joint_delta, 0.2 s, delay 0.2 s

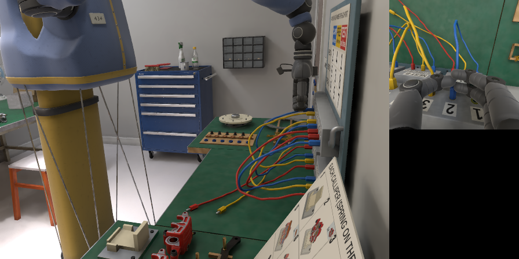R joints 99 -1 -120 64 -72 17 55, 904 73 222, 2 -12 -99, -16 98 -12, 0, tips 0 -9 158, 15 3 158, -15 10 162. Torso joints 849. Base. Camera 1048 -1067 499, -42 86 -29, 90 43 -5

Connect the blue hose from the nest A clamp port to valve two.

R502509506517498491514500t500504497i500499499m500493496 B500500500
